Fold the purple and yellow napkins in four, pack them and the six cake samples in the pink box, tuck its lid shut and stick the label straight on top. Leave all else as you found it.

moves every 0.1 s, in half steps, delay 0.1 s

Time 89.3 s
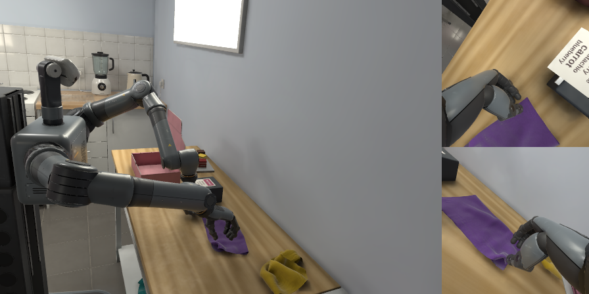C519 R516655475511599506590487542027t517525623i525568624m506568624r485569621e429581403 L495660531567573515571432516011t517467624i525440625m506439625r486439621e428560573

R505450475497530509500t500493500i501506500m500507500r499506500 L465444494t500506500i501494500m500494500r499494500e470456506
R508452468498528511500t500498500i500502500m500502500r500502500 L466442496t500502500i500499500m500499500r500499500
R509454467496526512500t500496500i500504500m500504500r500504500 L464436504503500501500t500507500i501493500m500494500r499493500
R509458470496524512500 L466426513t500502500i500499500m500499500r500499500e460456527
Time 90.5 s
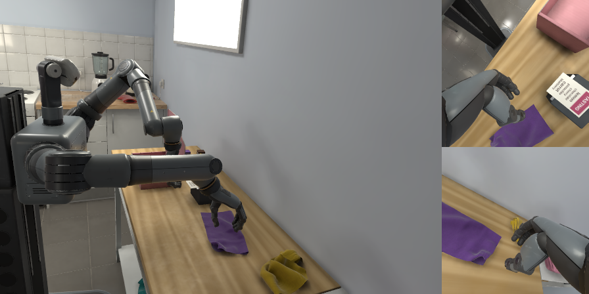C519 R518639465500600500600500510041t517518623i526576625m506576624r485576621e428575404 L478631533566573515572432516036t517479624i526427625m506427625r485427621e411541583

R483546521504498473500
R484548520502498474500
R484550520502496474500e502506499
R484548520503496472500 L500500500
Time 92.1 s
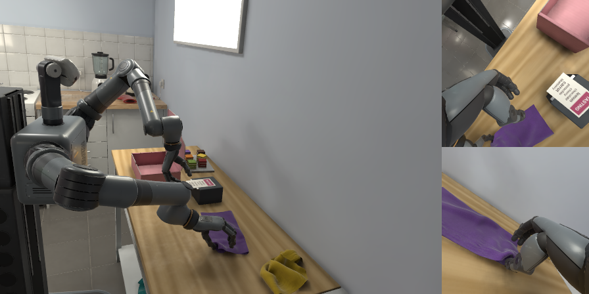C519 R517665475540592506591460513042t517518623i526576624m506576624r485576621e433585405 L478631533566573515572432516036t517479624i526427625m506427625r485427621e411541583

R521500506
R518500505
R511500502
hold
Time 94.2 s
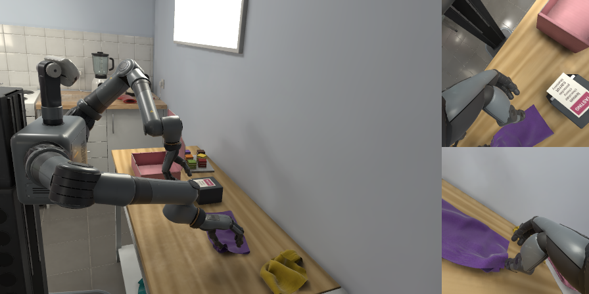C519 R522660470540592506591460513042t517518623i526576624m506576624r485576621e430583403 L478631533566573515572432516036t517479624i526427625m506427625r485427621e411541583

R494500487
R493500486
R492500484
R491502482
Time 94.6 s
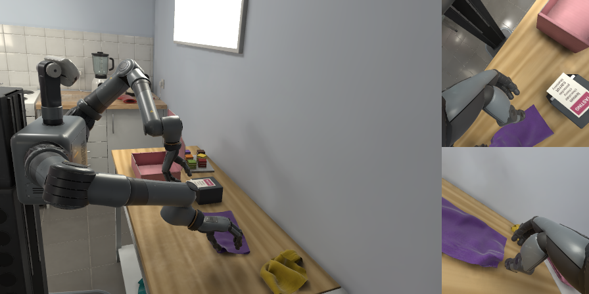C519 R521660467540592506591460513042t517518623i526576625m506576624r485576621e428582401 L478631533566573515572432516036t517479624i526427625m506427625r485427621e411541583

R488502482
R486502483
R486502483
R489502483
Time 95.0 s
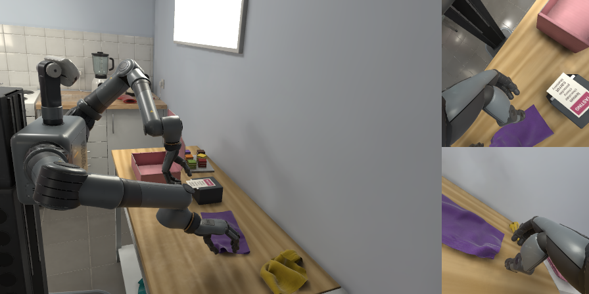C519 R518660463540592506591460513042t517518623i526576624m506576624r485576621e425582399 L478631533566573515572432516036t517479624i526427625m506427625r485427621e411541583

R493500490
hold
hold
hold
R505498518501492504500
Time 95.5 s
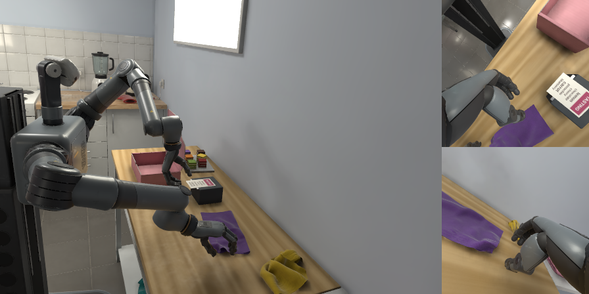C519 R516661461540592506591460513042t517518623i526576624m506576624r485576621e422582398 L478631533566573515572432516036t517479624i526427625m506427625r485427621e411541583

R509496535498486508500e521490517
R511494541497482509500
R511494541497482509500
R509494542498482511500
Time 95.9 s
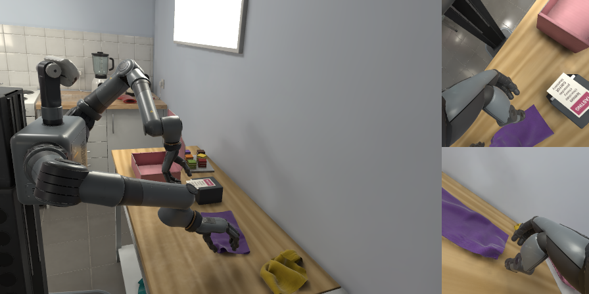C519 R518660467534594508591465522042t517518623i526576624m506576624r485576621e426580401 L478631533566573515572432515036t517479624i526427625m506427625r485427621e411542583

R509496539498484511500
R510502529499490506500
R509510521
R508514516
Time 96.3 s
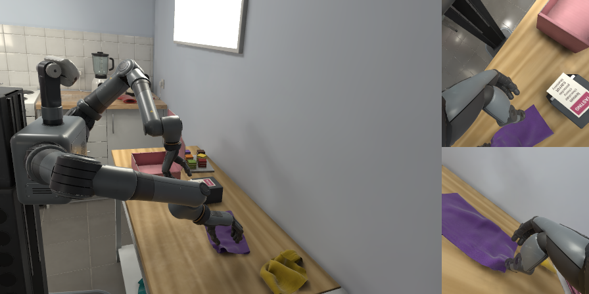C519 R520660475527596510590471532042t517518623i526576624m506576624r485576621e431578405 L478631533566573515572432516036t517479624i526427625m506427625r485427621e411542583

R509512513
R504512509
R499512503
R497512499
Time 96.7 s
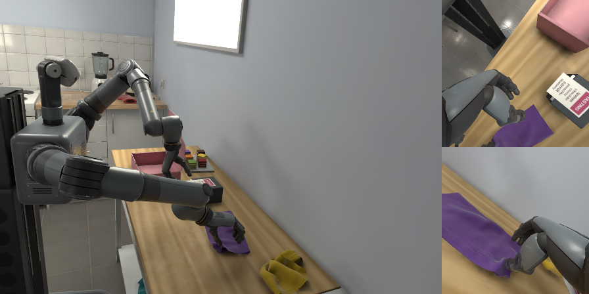C519 R522663478527596510590471532042t517518623i526576624m506576624r485576621e434580408 L478631533566573515572432516036t517479624i526427625m506427625r485427621e411542583

R496510498
R496512498
R499510498
R496506498
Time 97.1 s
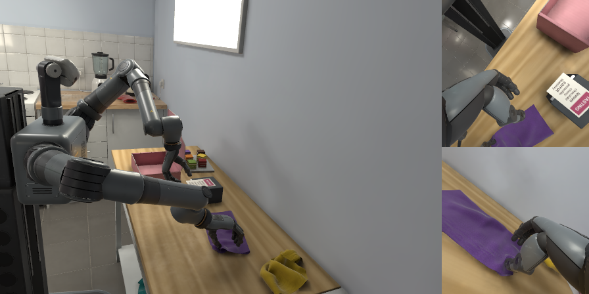C519 R521665477527596510590471532042t517518623i526576624m506576624r485576621e435581407 L478631533566573515572432516036t517479624i526427625m506427625r485427621e411542583

R493502493
R492500491
R492500491
R493500490
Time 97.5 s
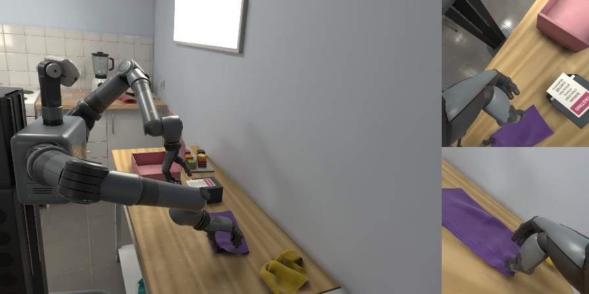C519 R520666476527596510590471532041t517518623i526576624m506576624r485576621e434582406 L478631533566573515572432516036t517479624i526427625m506427625r485427621e411542583

R493500490
R492500491
R491500494
R494492494
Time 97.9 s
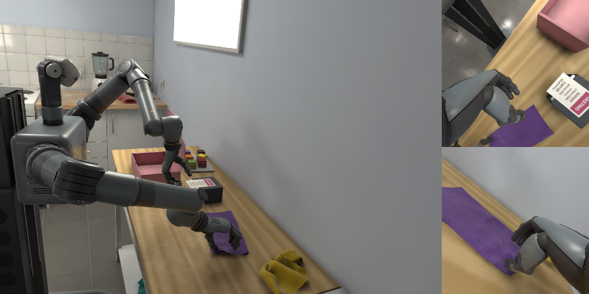C519 R518666474527596510590471532041t517518623i526576624m506576624r485576621e432581405 L478631533566573515572432516036t517479624i526427625m506427625r485427621e411542583

R497482495
R499476498
R497474499
R494464494
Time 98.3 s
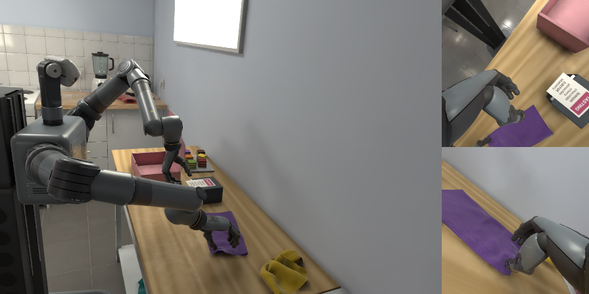C519 R517663473527596510590471532041t517518623i526576624m506576624r485576621e430580404 L478631533566573515572432516036t517479624i526427625m506427625r485427621e411542583

R492452488
R490448485
R488446486
R489446488e470480487
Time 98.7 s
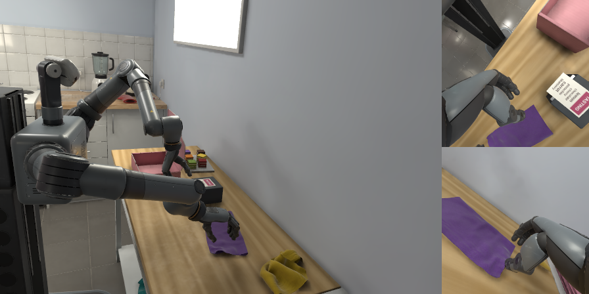C519 R516653471527596510590471532042t517518623i526576624m506576624r485576621e425576401 L478631533566573515572432516036t517479624i526427625m506427625r485427621e411542583

R492452488
R496470493
hold
hold
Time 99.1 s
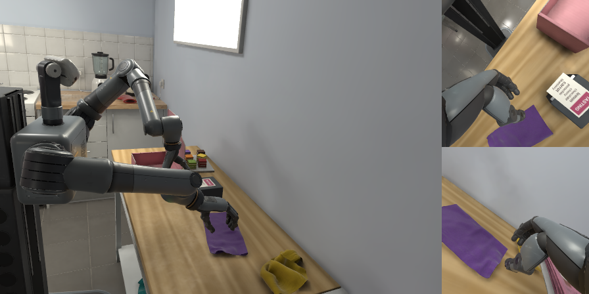C519 R514644469527596510590471532042t517518623i526576624m506576624r485576621e419573399 L478631533566573515572432516036t517479624i526427625m506427625r485427621e411541583

hold
hold
R498500516501512502500 L491494508
R500502529503526505500t500501500r500499500 L484488516
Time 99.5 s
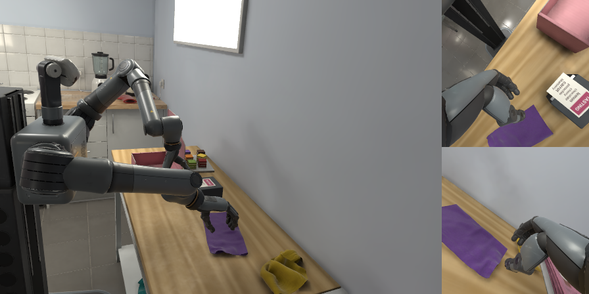C519 R514644469527596510590471532042t517518623i526576624m506576624r485576621e419573399 L478631533566573515572432516036t517479624i526427625m506427625r485427621e411541583

R502500535503532505500i500499500m500499500 L481488522
R501500538501532504500 L481490522
R500500536501530504500t500504500i500498500r500499500 L482488519
R502500535503530505500t500501500m500498500r500499500 L482488517
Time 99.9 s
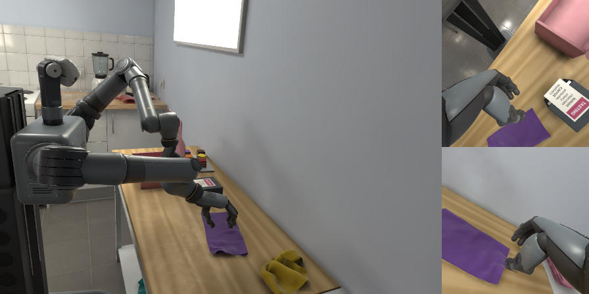C519 R514644475525597506596474512040t517519623i526575624m506575624r485575621e427572404 L474629537567573515572432516036t517479624i526427625m506427625r485427621e408540587

R502500535503530505500t500503500m500499500r500499500 L482488517e476490514
R500502536502530506500t499500500i500499500m500498500r500498500e542490549 L482488519
R500502536501530504500t500503500i500499500m500500501 L482488519
R500502536502532503500t500500501i500499500m500499500 L480488521
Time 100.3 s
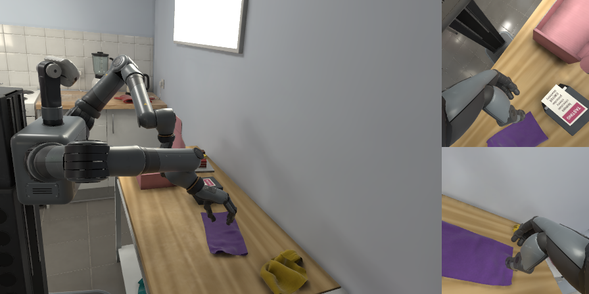C519 R514645483522597503597478489036t517521623i526574624m506574624r485574621e436571413 L470626540567573515572432516036t517479624i526427625m506427625r485427621e403538591

R502502535503532505500t500503500i500499500 L482488519
R501502533502530506500t500499500i500499500m500498500r500499500 L482488519
R501502533502530506500t500500499 L482488519
R502502535503530505500i500499500r500499500 L482488519
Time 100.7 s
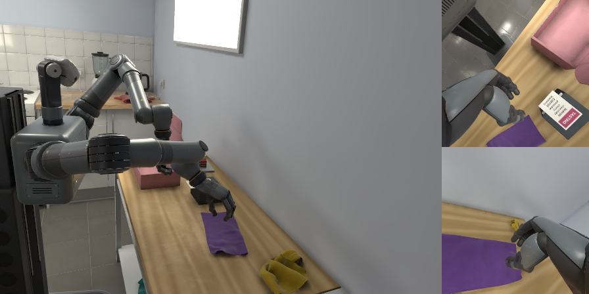C519 R515645490519598499592482465034t517523624i526572624m506573624r485573621e444571424 L466623545566573514572432516036t517479624i526427625m506427625r485427621e398537596

R502502535503530505500t500504500i500499500r500499500 L482488519
R500504536502530506500t500501500 L483488518502500499500
R500514543502530506500t500502500i500499500m500498499 L486492514
R500526550503530505500t500499500m500499500 L488494511e484496506
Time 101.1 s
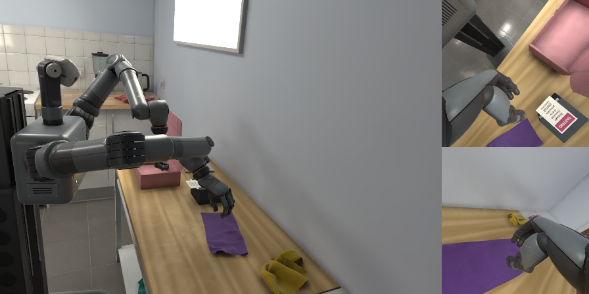C519 R515646498514599497582487445031t517524623i526571624m506572625r485572621e451573437 L462621549567573514571432515036t517479624i526427625m506427625r485427621e393538601

R499532553503532505500 L492496510
R499532553502532506500 L492494510
R501532555502532506500 L492496510
R501532555503532505500i500501500r500499500 L491496511
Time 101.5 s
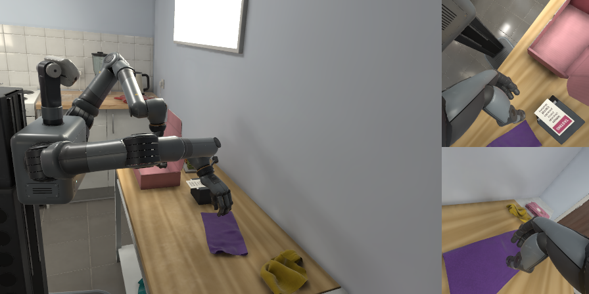C519 R515652509509600496567491426031t517523623i526571624m506571625r485571621e456579454 L460620551567573514571432515036t517479624i526427625m506427625r485427621e390537603

R501530552503532505500i500499500 L491494511
R501530552503532505500 L491494508
R501532552503532505500i500499500 L491494508
R501530548502528503500 L492496510
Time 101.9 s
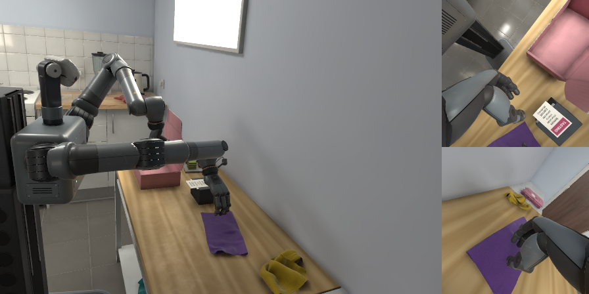C519 R515659521503600496547495412031t517523623i526570624m506571625r485571621e456588473 L458619553567573514571432515036t517479624i526427625m506427625r485427621e387538605

R498518530501518502500 L494498506
hold
hold
R502500496
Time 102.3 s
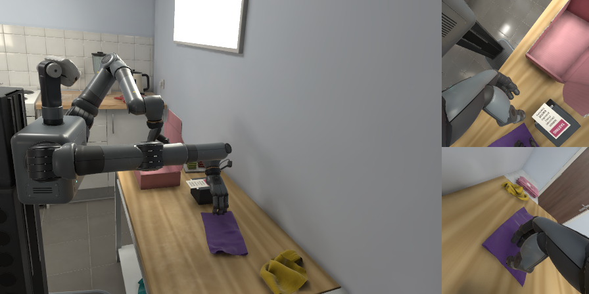C519 R515663528501600496534496406031t517523623i526570624m506571625r485570621e453595485 L457618555567573514572432515036t517479624i526427625m506427625r485427621e386538606

hold
R500502500
R497508495
R495516489
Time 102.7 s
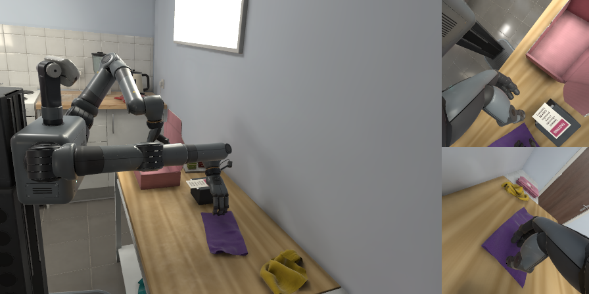C519 R515663528501600497534497406031t517523623i526570624m506571625r485570621e453595485 L457618554567573514572432515036t517479624i526427625m506427625r485427621e386538606

R498518489
R499518496
R500514500
R499510503
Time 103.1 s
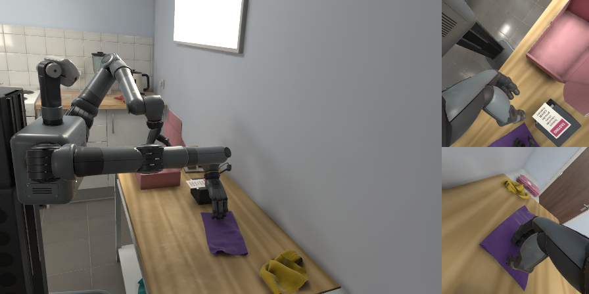C519 R514667526501600497534497406031t517523623i526570624m506571625r485570621e454596483 L457618554567573514572432515036t517479624i526427625m506427625r485427621e386538606

hold
hold
R500504500
hold
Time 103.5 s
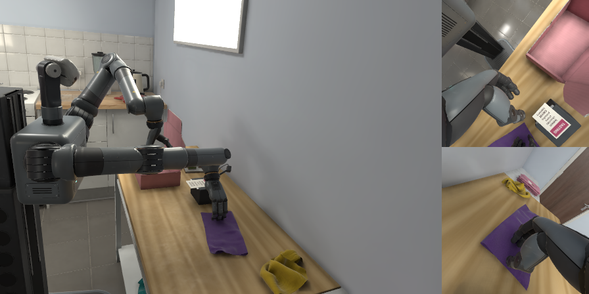C519 R514668526501600497534497406030t517524623i526570624m506571625r485570621e454597484 L457618554567573514572432515036t517479624i526427625m506427625r485427621e386538606

Rt500501501i500498501m500497500r500498500
Rt501503500i500498500m500498500r500495500
Rt501511498i500494499m500496499r501494500
Rt502518495i499490497m500494498r501494500
hold
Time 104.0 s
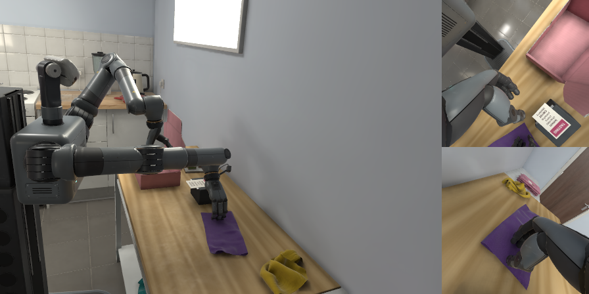C519 R514668526501600497534497406025t517526623i525567624m506568625r486566621e454597484 L457618554567573514572432515036t517479624i526427625m506427625r485427621e386538606

Rt501510497m500496499r500497500
Rt500502500i500498500m500498500r500498500
Rt500503500i500497500m500497500r500498500
Rr500498500
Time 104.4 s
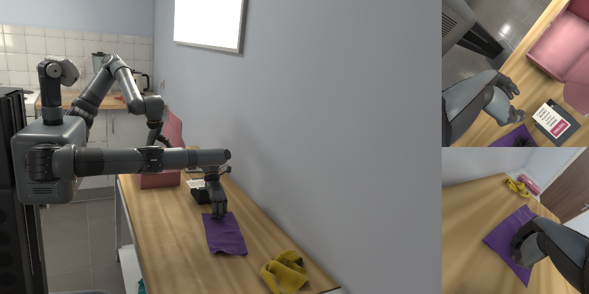C519 R514669526501600497534497406003t518542619i525559622m506563623r486562621e454597484 L457618554567573514572432515036t517479624i526427625m506427625r485427621e386538606

Rt499488504i500506502m500503501r500501500
Rt499493503i500504502m500501501r500497500
Rt499490504i500504502r500502500
Rt499498501r500497500
